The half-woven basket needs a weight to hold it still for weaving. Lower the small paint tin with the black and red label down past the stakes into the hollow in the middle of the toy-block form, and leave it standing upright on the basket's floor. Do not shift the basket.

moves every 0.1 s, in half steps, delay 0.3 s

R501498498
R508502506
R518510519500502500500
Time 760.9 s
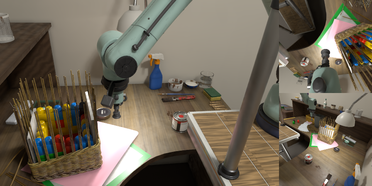C530 R490598382500600500401500489040e560486384

R534520538500506500500
R552530557500510500500
R563534570500510500500
R565536574502510501500
R565538574502512501500
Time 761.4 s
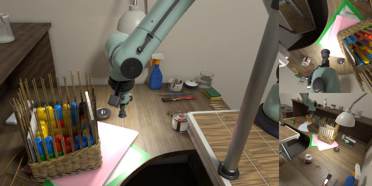C530 R495602388500600500400500492040e561486385

R563538572500512500500
R565538574500510500500
R565538574500510500500
R565536574500512500500
R566534572501512498500
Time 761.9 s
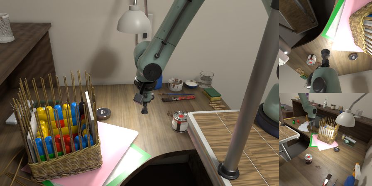C530 R513613409500600500400500503040e562484393

R566534572501510498500
R565534574500510500500
R566532575500512500500
R568532573500512500500
R566532572502510501500
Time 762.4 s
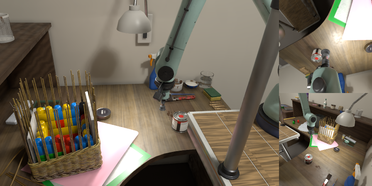C530 R531624430500600500401500513040e560487405

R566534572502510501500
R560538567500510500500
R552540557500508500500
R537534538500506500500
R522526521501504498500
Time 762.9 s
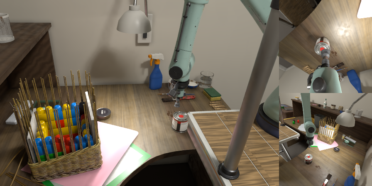C530 R550633450500600500403500524040e559492425

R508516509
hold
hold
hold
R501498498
